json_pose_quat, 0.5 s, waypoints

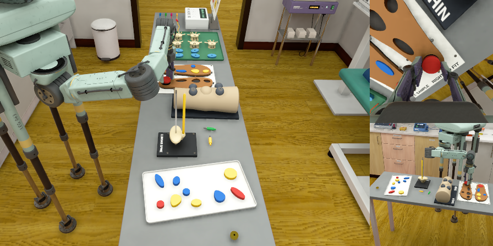R 401 444 55, 0 0 -100, -15 -99 0, 43. Base. Camera 1092 -448 798, -40 62 -68, 83 56 3
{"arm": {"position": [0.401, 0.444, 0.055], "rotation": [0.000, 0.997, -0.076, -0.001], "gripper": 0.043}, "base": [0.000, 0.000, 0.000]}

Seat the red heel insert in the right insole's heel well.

{"arm": {"position": [0.399, 0.443, 0.045], "gripper": 0.039}}
